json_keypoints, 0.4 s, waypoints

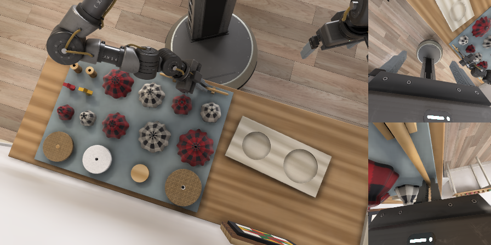R 378 -179 26, 33 55 -77, -86 51 0, 8. L 446 100 409, 0 0 -100, 0 -100 0, 110. Base. Camera 667 -325 1182, -15 4 -99, 23 97 0
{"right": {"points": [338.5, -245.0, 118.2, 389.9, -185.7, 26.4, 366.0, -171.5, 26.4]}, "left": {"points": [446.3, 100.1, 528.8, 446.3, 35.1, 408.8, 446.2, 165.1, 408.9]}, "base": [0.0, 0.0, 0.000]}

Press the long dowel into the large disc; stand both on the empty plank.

{"right": {"points": [354.0, -247.5, 177.9, 406.3, -187.6, 87.5, 388.5, -178.8, 85.3]}, "left": {"points": [447.0, 100.2, 528.6, 447.0, 35.2, 408.6, 446.9, 165.2, 408.6]}, "base": [0.1, 0.0, 0.000]}
